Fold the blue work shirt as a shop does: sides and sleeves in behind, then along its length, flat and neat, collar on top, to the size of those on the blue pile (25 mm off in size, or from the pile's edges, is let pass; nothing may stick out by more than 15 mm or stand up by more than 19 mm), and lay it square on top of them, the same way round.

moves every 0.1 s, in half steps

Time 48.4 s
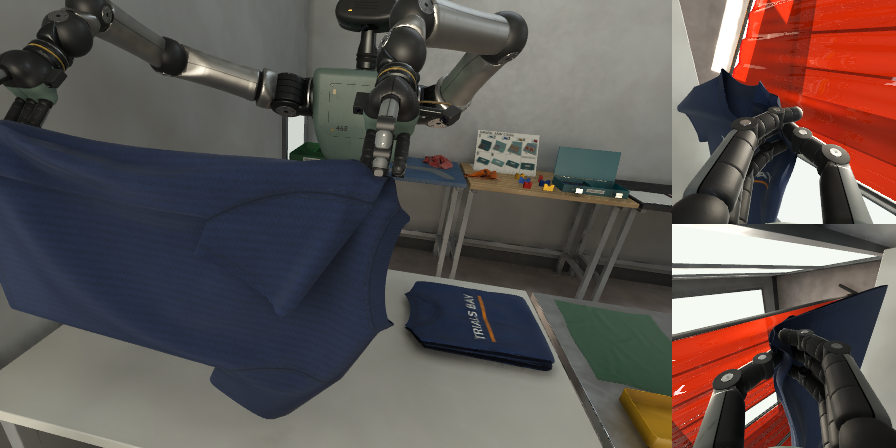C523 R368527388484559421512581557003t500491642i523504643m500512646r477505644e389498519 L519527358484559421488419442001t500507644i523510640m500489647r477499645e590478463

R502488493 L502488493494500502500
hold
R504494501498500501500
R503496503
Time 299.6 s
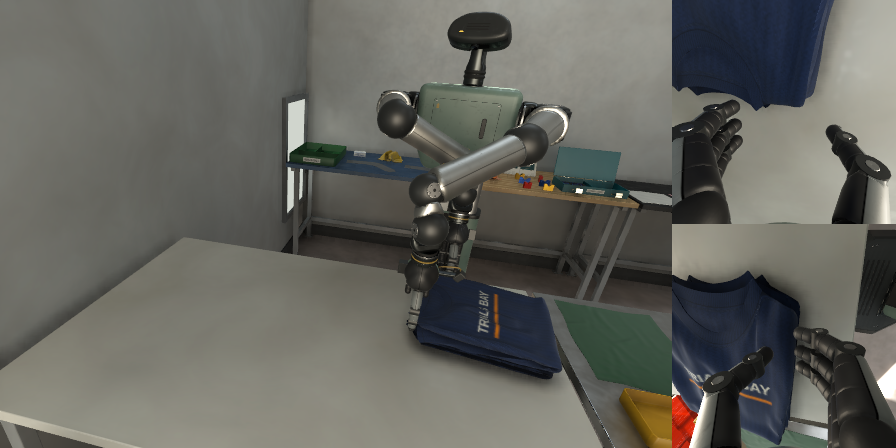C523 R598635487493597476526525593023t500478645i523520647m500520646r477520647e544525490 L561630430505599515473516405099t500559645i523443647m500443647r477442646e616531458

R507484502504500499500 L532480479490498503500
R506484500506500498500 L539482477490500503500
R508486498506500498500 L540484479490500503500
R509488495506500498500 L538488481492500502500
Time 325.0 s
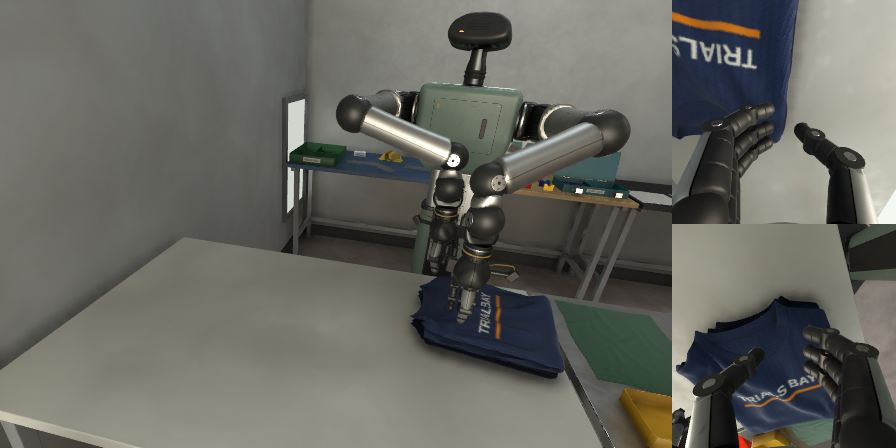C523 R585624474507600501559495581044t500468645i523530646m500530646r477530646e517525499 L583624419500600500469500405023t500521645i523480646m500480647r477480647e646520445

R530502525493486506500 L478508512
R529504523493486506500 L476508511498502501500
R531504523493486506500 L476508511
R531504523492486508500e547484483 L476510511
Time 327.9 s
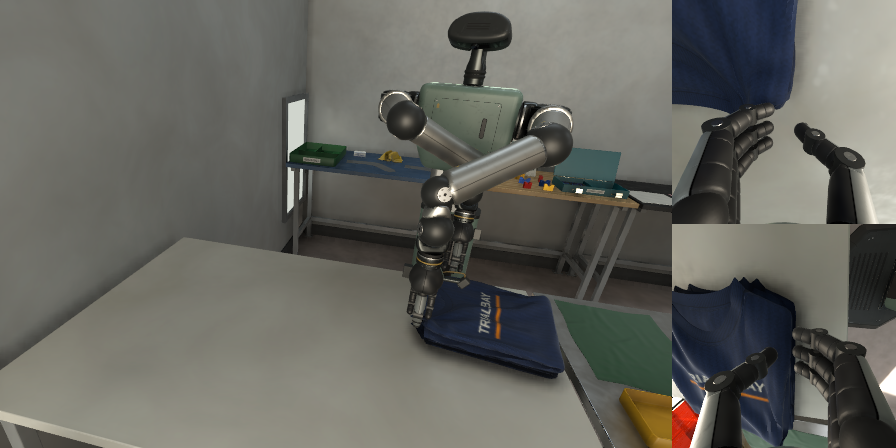C523 R602635489491597475532526591018t500482643i523519646m500518647r477519646e550526490 L562635426500600500466500406023t500521645i523480646m500480647r477480647e624530453

R497512497498500501500 L497512503
R496510495 L499510502
R498508494498500501500t500499500 L501510502
R498506494 L501510504
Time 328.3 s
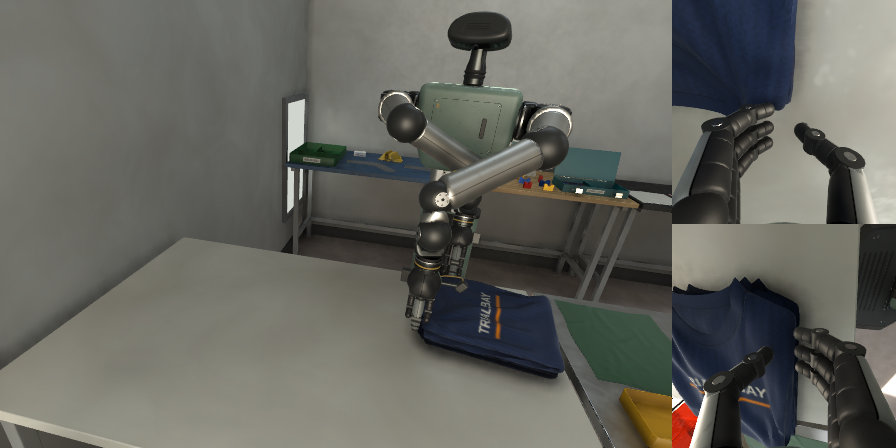C523 R601638488491596475532527591023t500479645i523520647m500520647r477520647e551528489 L561637426500600500466500406023t500521645i523480646m500480647r477480647e623532454

R498506494 L501510504
R498506494 L501510502
R496506495 L501510502
R496504493 L501510504
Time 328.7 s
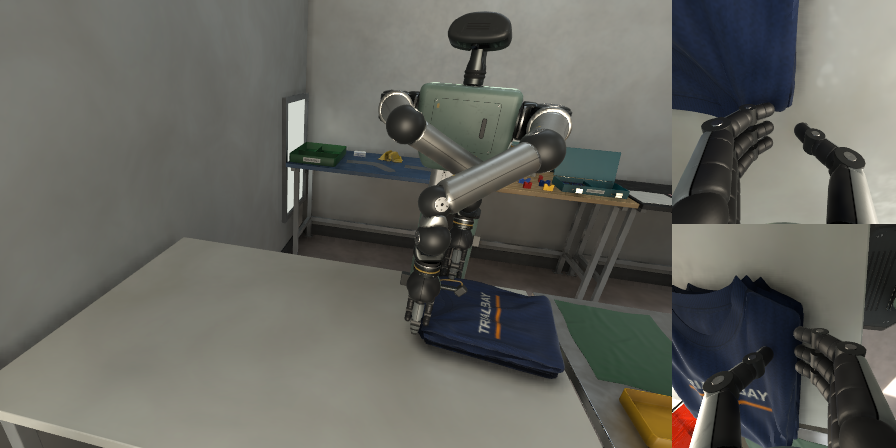C523 R600639486490596474532528591024t500478645i523520647m500520647r477520647e550529490 L562640427500600500466500406023t500521645i523480646m500480647r477480647e622534454

R498502492 L501508504
R498502494 L501504502
R499502496 L501502502
R499502498
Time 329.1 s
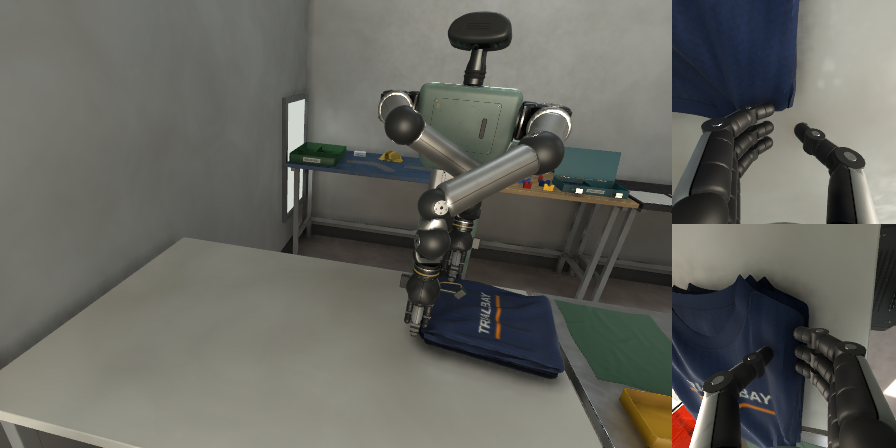C523 R600640484490596474532528591024t500478645i523520647m500520647r477520647e549529490 L562642427500600500466500406023t500521645i523480646m500480647r477480647e622535454

hold
R500500500 L501496502
L501494502
R499498504 L501490504
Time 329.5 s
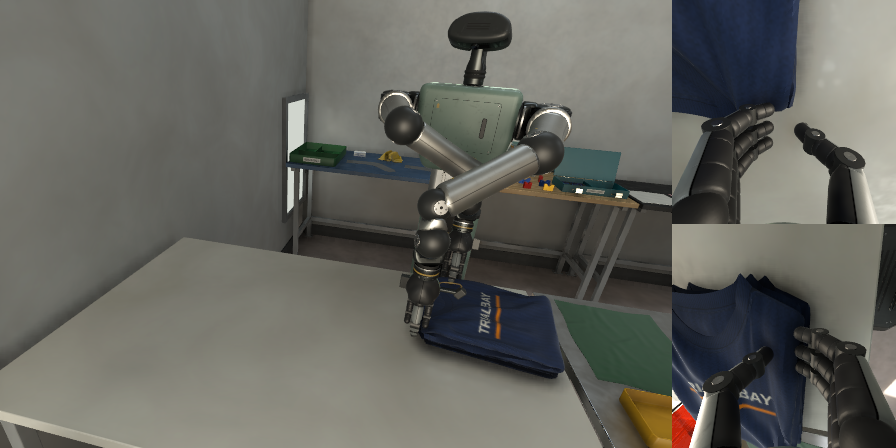C523 R600641483490596474532528591024t500478645i523520647m500520647r477520647e549529490 L561641427500600500466500406023t500521645i523480646m500480647r477480647e622535454

R500496506 L501486504
R503494510 L502482501
R504490514 L502478501
R504488515 L502474501
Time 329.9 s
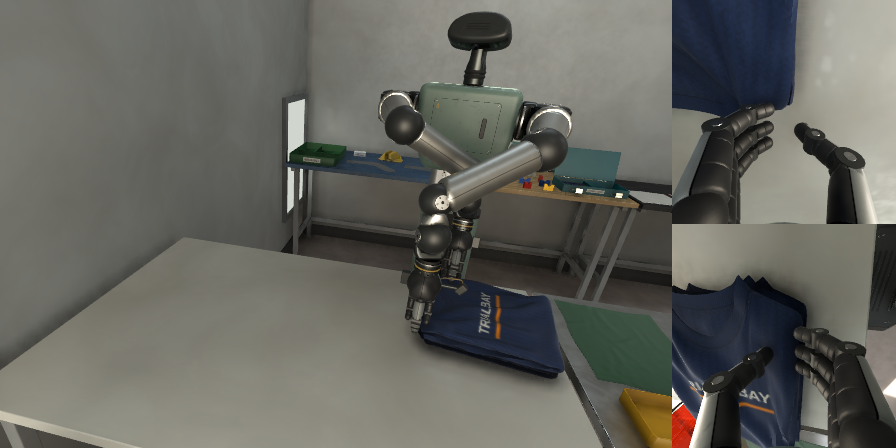C523 R600640485491596474532528591024t500478645i523520647m500520647r477520647e550529490 L562638426500600500466500406023t500521645i523480646m500480647r477480647e623532454

R504486514 L502474501
R505486509502500499500 L502478501
R504484507 L504480501
R503480503504500499500 L510482499
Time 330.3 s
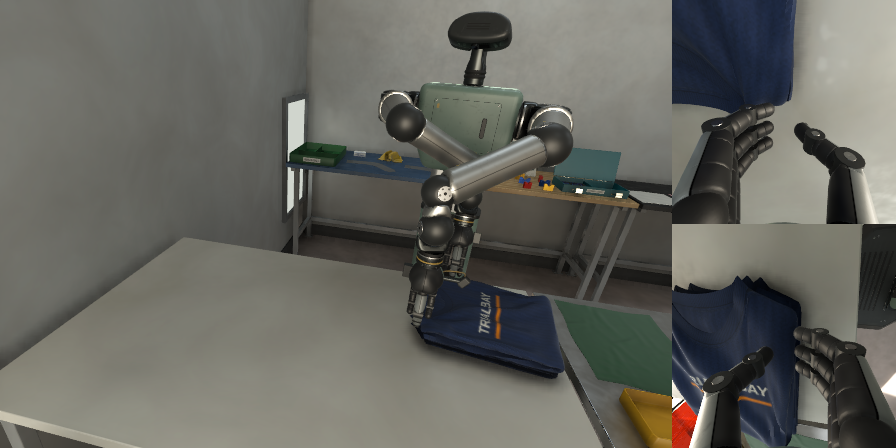C523 R601637487491596475532527591024t500478645i523520647m500520647r477520647e550527490 L562633426500600500467500406023t500521645i523480646m500480647r477480647e625529453

R503478503506500498500 L515482496
R503478503506500498500 L523482492
R504480501505500496500 L529484492
R506482498507500496500 L535486491
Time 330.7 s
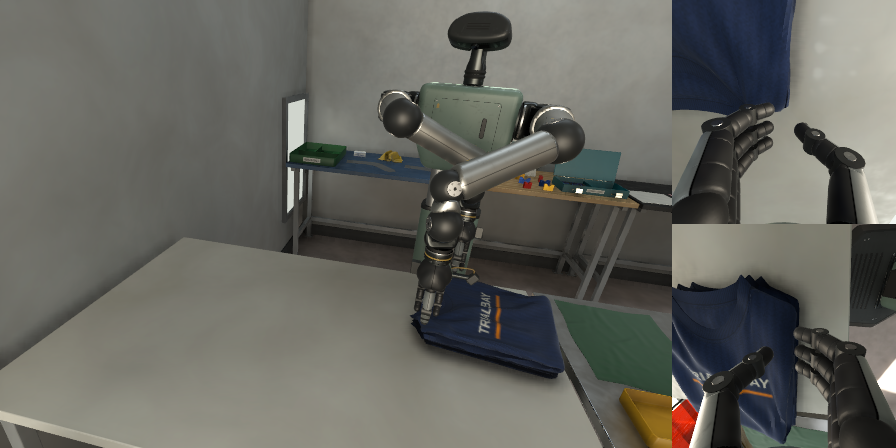C523 R602632487493597479533522592024t500478645i523520647m500520647r477520647e547525490 L567630424500600500466500406023t500521645i523480646m500480647r477480647e630527450

R505484496508500498500 L538484488
R502486493508500498500 L539484485
R504488493508500498500 L543486484
R504490493508500498500 L540490487
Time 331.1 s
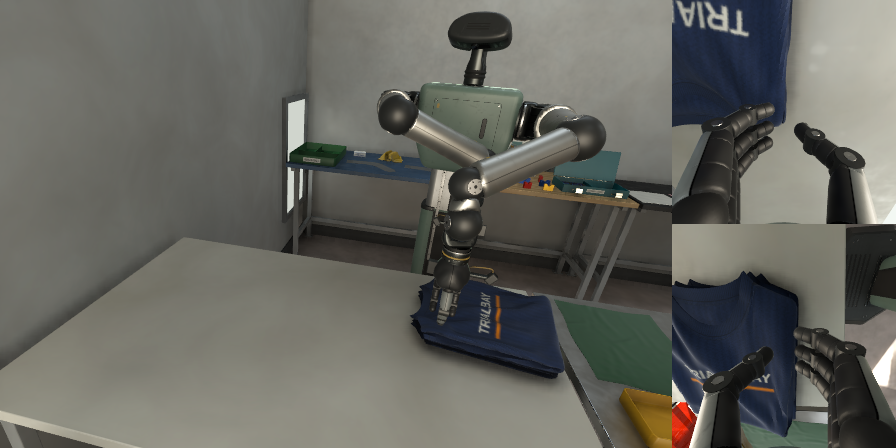C523 R603629485495599485533516593024t500478645i523520647m500520647r477520647e544523490 L575627420500600500467500406023t500521645i523480646m500480647r477480647e638524447

R502492493506500498500e492492502 L532490489
R501494496504500499500e492492502 L521492494e510494497
R500496500 L512494497e502490499
L504496501e496494501
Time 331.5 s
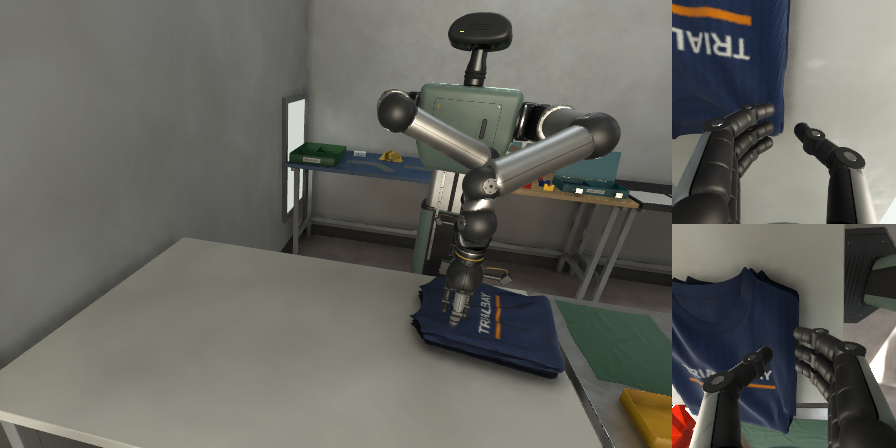C523 R603628484496599488533513594024t500478645i523520647m500520647r477520647e544522490 L580626418500600500467500406023t500521645i523480646m500480647r477480647e642522446

R499500502 L503500503e496504501
hold
hold
L505496505
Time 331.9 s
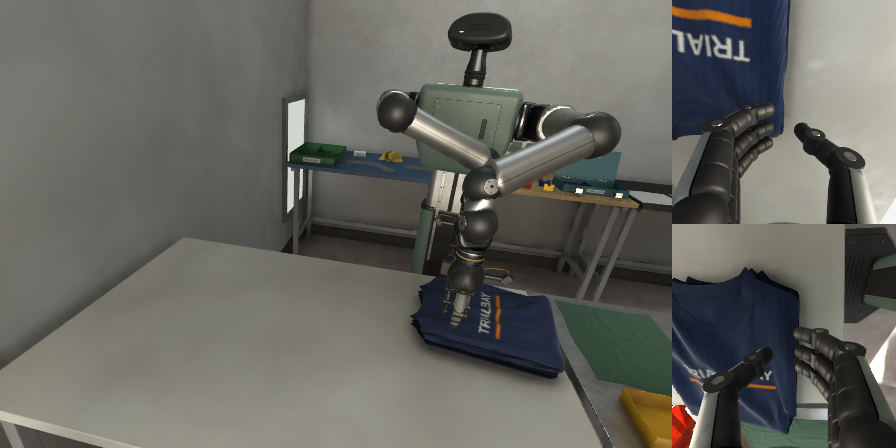C523 R603628484496599488533513594024t500478645i523520647m500520647r477520647e544522490 L581626418500600500466500406023t500521645i523480646m500480647r477480647e643522446

L512496507
L524494510
L535492515
L547490520
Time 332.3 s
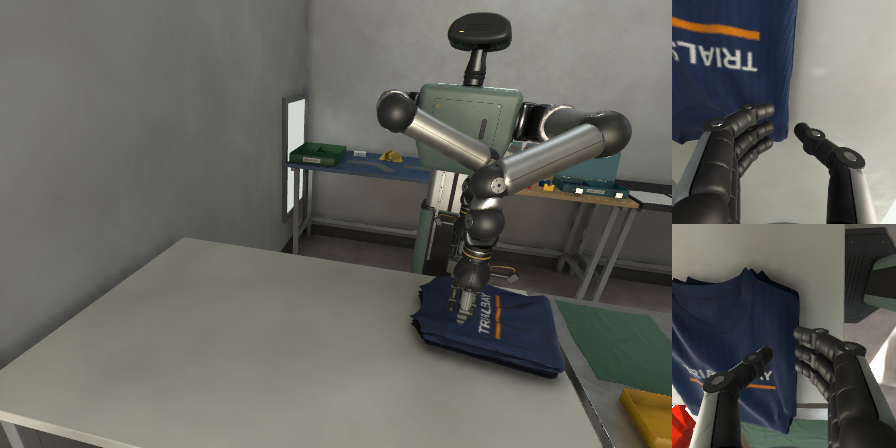C523 R603628484496599488533513594024t500478645i523520647m500520647r477520647e544522490 L586625420500600500466500406023t500521645i523480646m500480647r477480647e648521445

L556488524
L559490525
L559492525
L559492527
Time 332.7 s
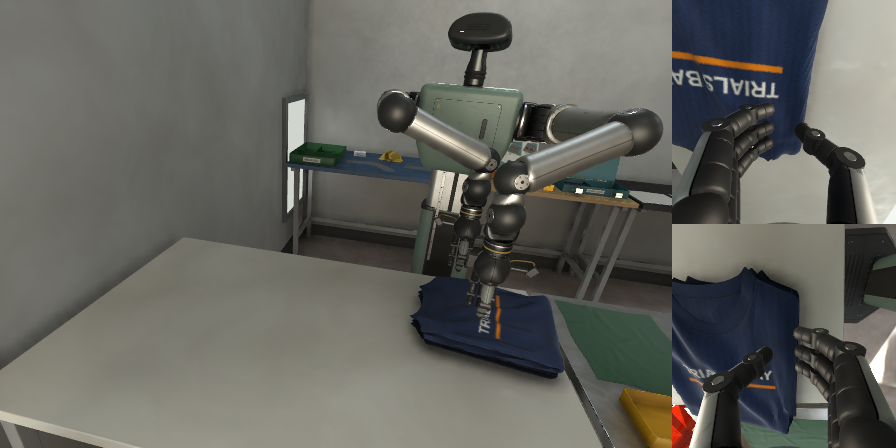C523 R603628484496599488533513594024t500478645i523520647m500520647r477520647e544522490 L597623424500600500467500406023t500521645i523480646m500480647r477480647e663518443

L560492529
L558496530
L558496530
L558496532
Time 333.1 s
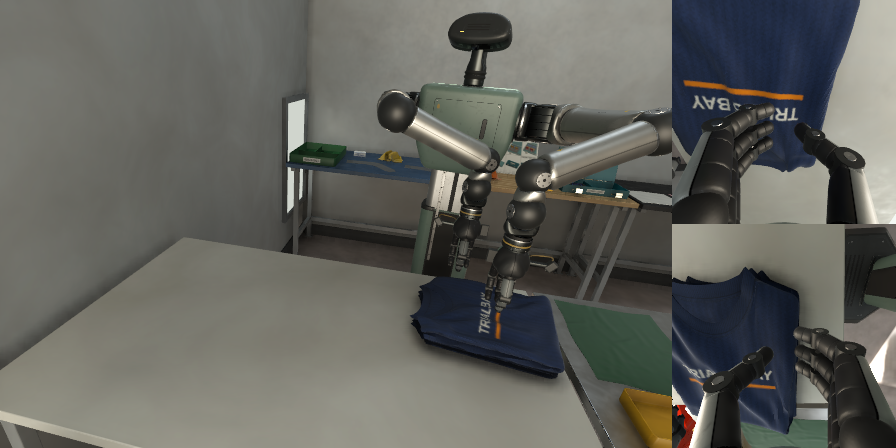C523 R603628484496599488533513594024t500478645i523520647m500520647r477520647e544522491 L612622430500600500467500406023t500521645i523480646m500480647r477480647e677518444

L556498530
L558500532e551492513
L556500532e554496514
L555500533e554504516
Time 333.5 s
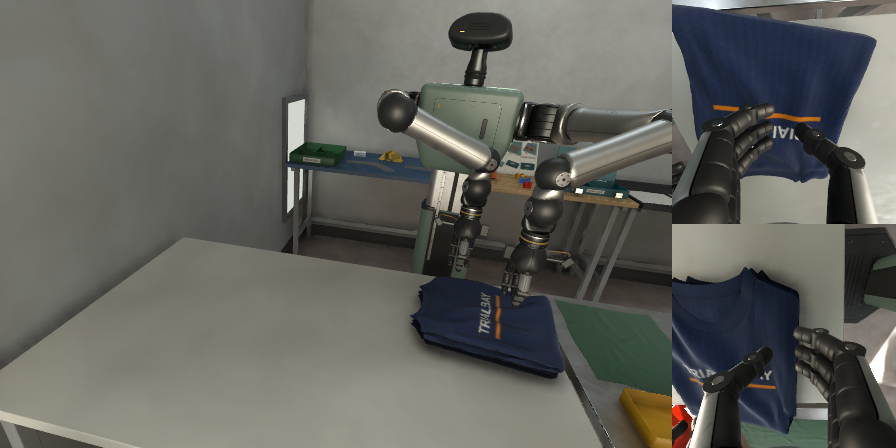C523 R603628484496599488533513594024t500478645i523520647m500520647r477520647e544522490 L625622437500600500467500406023t500521645i523480646m500480647r477480647e690517447

L558504536e553506519
L555504535
L553506535
L556508537
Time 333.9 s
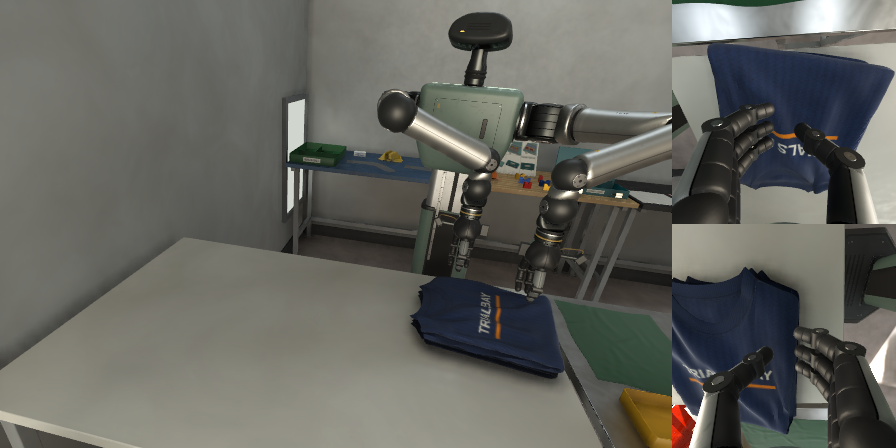C523 R603628484496599488533513594024t500478645i523520647m500520647r477520647e543522490 L637623444500600500467500406023t500521645i523480646m500480647r477480647e703518452

L556508537
L554508537
L550510538
L542508532
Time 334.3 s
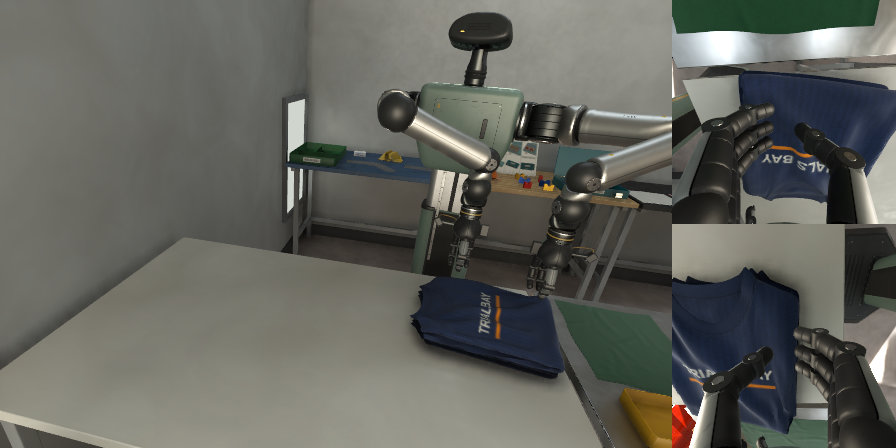C523 R603628484496599488533513594024t500478645i523520647m500520647r477520647e543522491 L649626451500600500467500406023t500521645i523480646m500480647r477480647e715521458

L534508526
L522504519
L514502513
hold
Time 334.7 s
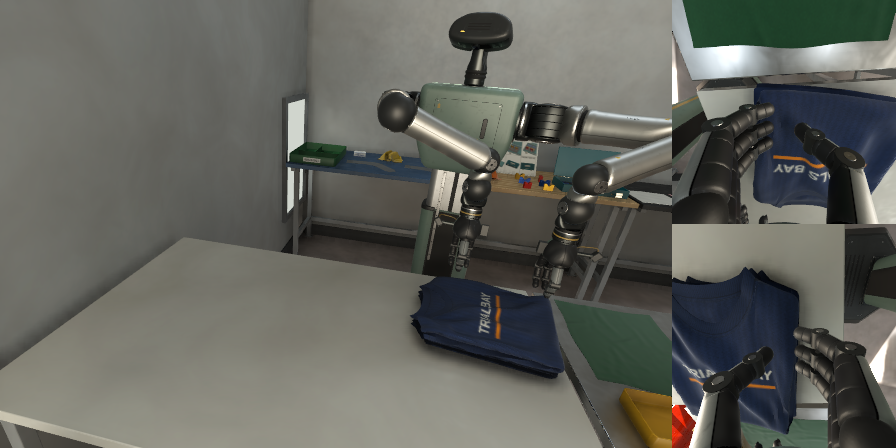C523 R603628484496599488533513594024t500478645i523520647m500520647r477520647e543522491 L655627455500600500467500406023t500521645i523480646m500480647r477480647e720523463

hold
L499498502498500501500
hold
hold
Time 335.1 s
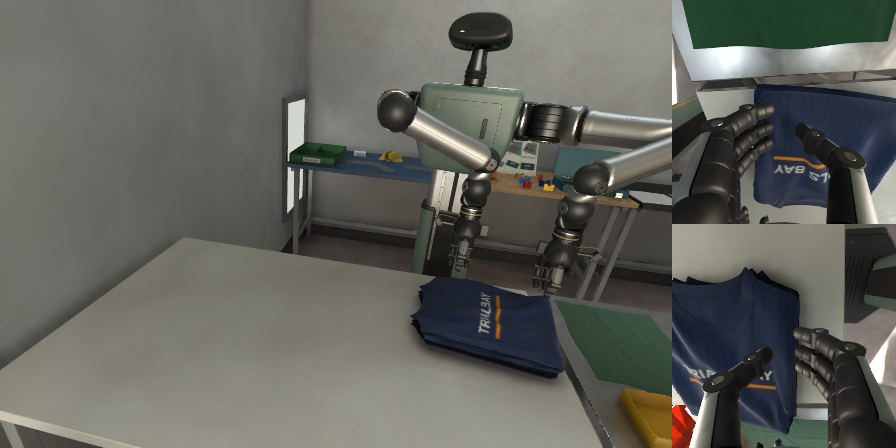C523 R603628484496599488533513594024t500478645i523520647m500520647r477520647e543522491 L655627455500600500467500406023t500521645i523480646m500480647r477480647e721523463

L499500502
L499504502
L499510502
L499514502
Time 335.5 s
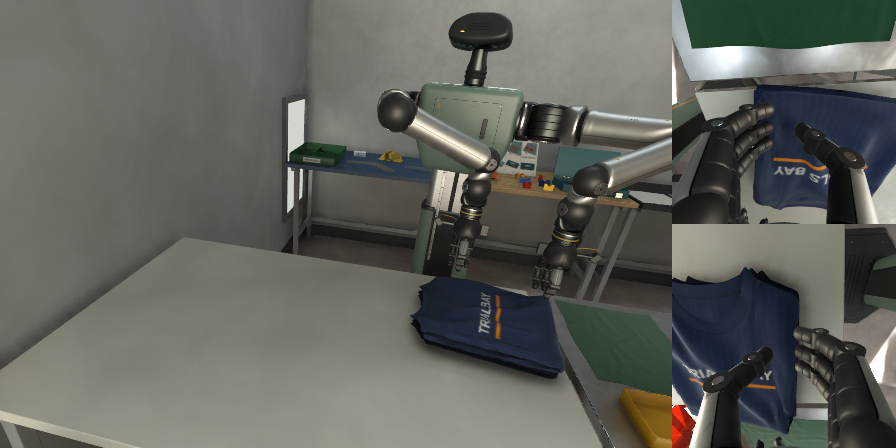C523 R603628484496599488533513594024t500478645i523520647m500520647r477520647e543522491 L655629455500600500467500406023t500521645i523480646m500480647r477480647e720524463

L497518503
L497520505
L497522505
L499522502
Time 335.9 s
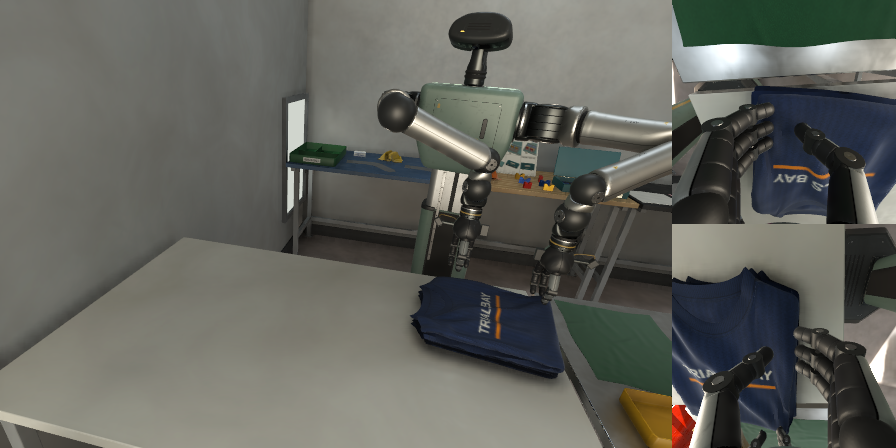C523 R603628484496599488533513594024t500478645i523520647m500520647r477520647e543522491 L655633456500600500466500406023t500521645i523480646m500480647r477480647e719526462

L499518502
L499516502
L499518502
L499518502
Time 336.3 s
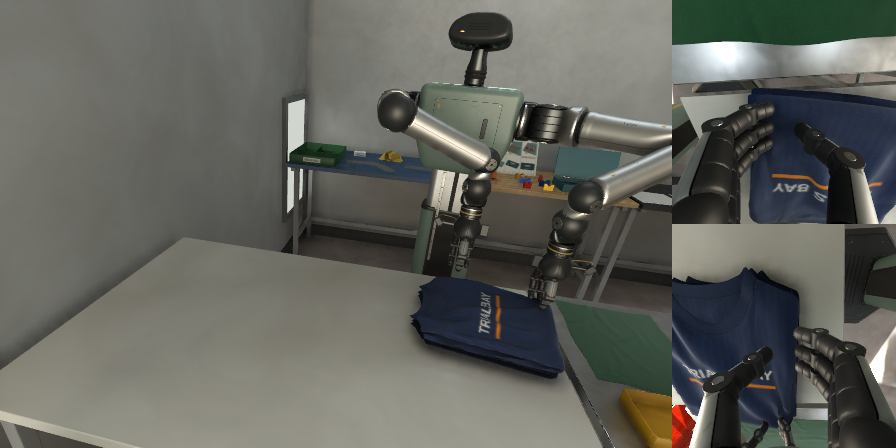C523 R603628484496599488533513594024t500478645i523520647m500520647r477520647e543522491 L655638456500600500467500406023t500521645i523480646m500480647r477480647e718527461

L499516502
L499514502
L499512502
L499510502
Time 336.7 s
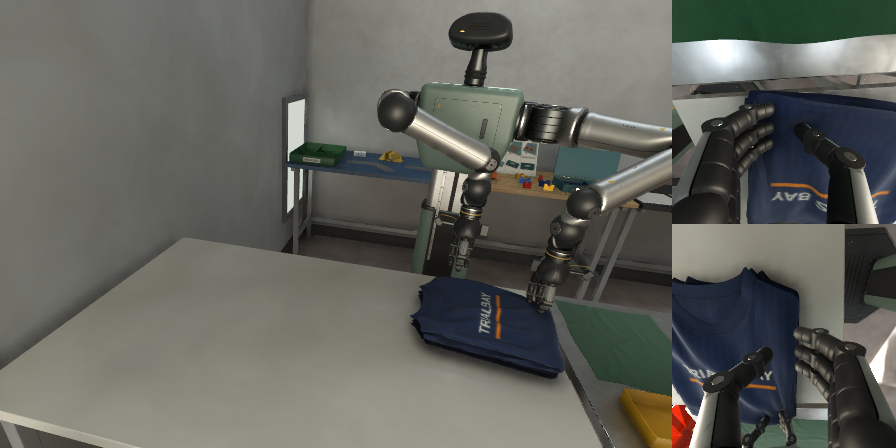C523 R603628484496599488533513594024t500478645i523520647m500520647r477520647e543522491 L655641456500600500467500406023t500521645i523480646m500480647r477480647e717529460

L501508502
L501506502
hold
hold
L500500500t500501501i500499501m500499501
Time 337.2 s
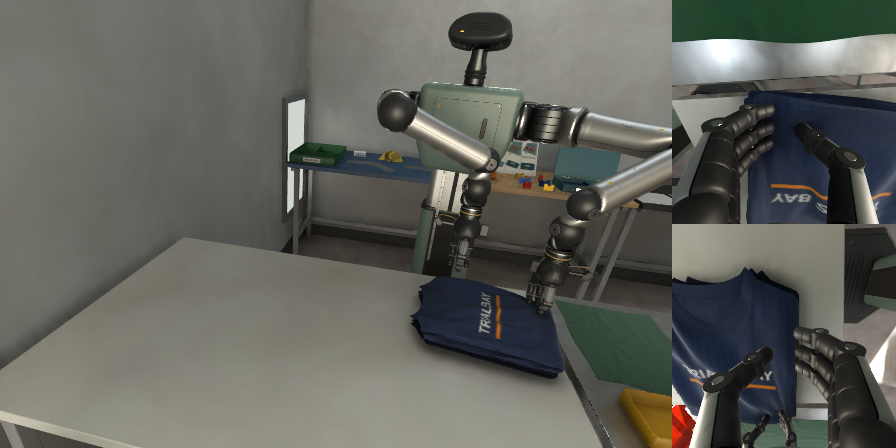C523 R603628484496599488533513594024t500478645i523520647m500520647r477520647e543522491 L655642456500600500467500406023t500521645i523480646m500481646r477481646e717529460

L501494502
L499486502m500498501r500499501
L499476502r500499500
L501470502m500499500
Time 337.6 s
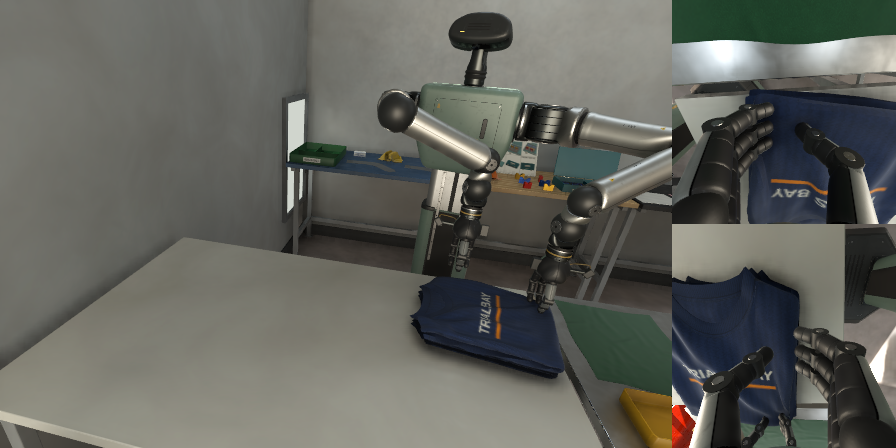C523 R603628484496599488533513594024t500478645i523520647m500520647r477520647e543522491 L655640456500600500467500406025t500522645i523480647m500480647r477480647e718528461

L499468504
L499472504m500501500
L496472501t500499499
L489470499r500501500
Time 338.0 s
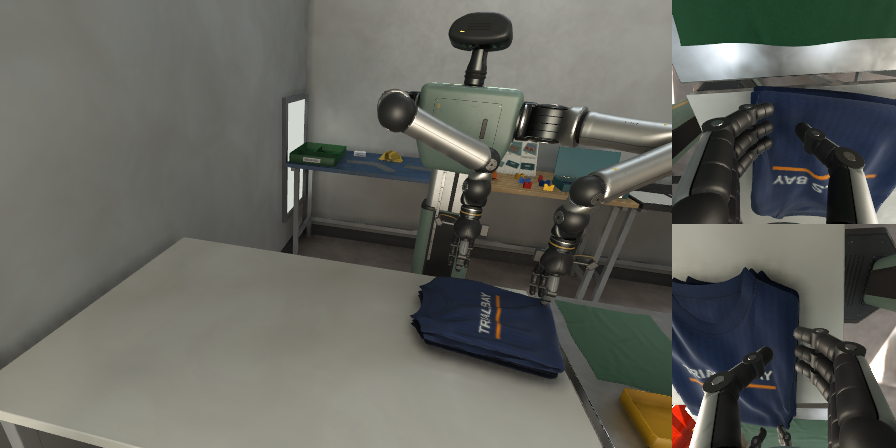C523 R603628484496599488533513594024t500478645i523520647m500520647r477520647e543522491 L655633456500600500467499406025t500522645i523479647m500480647r477479647e719526462

L485472498m500500499
L481470497
L478470496
L481474497
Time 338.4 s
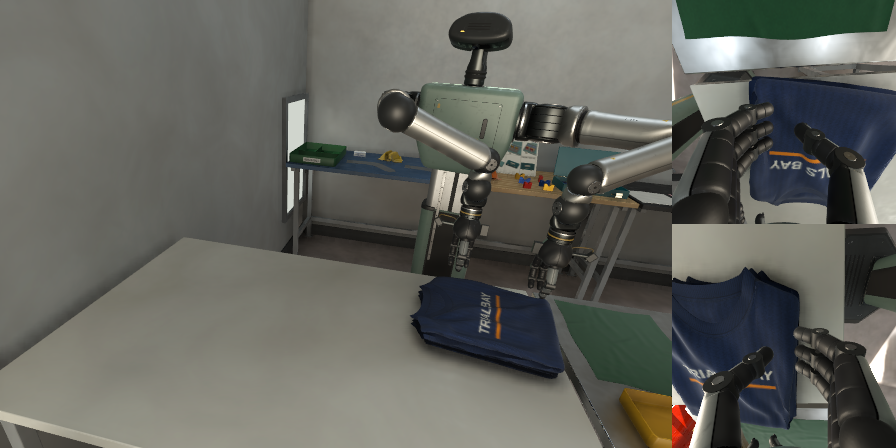C523 R603628484496599488533513594024t500478645i523520647m500520647r477520647e543522491 L651627454500600500467499406024t500521645i523479647m500480646r477480647e717523460

L483480498
L487484499
L492490500e488486493
hold
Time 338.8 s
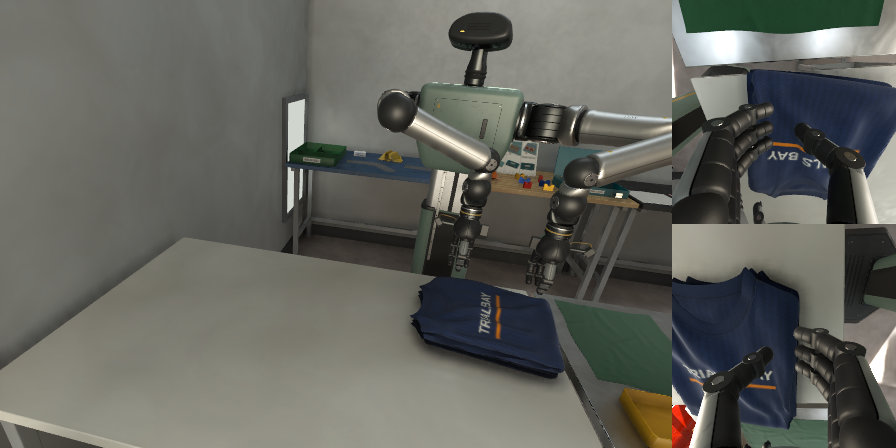C523 R603628484496599488533513594024t500478645i523520647m500520647r477520647e543522491 L648624454500600500467500406024t500521645i523479647m500480646r477480647e715521458

hold
hold
hold
L494498502
L489500499500498500500
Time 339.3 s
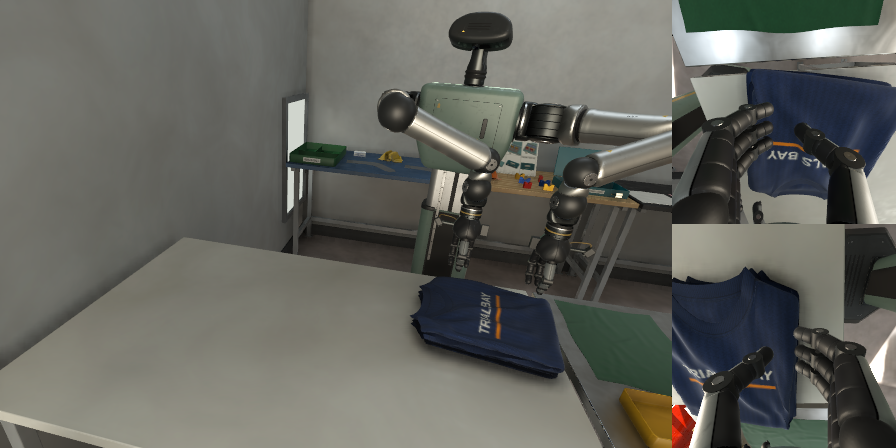C523 R603628484495599488533513594024t500478645i523520647m500520647r477520647e543522491 L648623453500600500467500406024t500521645i523479647m500480646r477480647e714521458

L480502495500494500500
L471504491500492500500
L463506487500488500500
L457508487500486500500
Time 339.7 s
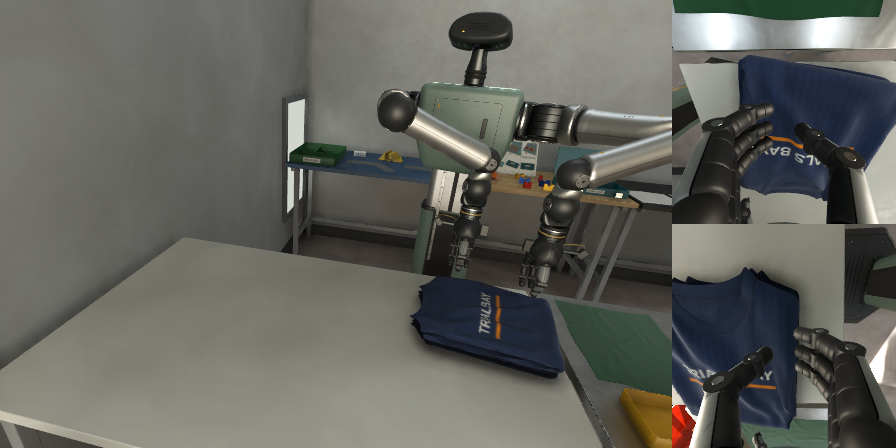C523 R603628484496599488533513594024t500478645i523520647m500520647r477520647e543522491 L642625451500600500473500404024t500521645i523479647m500480646r477480647e708521454

L453508486500486500500
L455508485500486500500
L454508484500486500500
L454508484500486500500
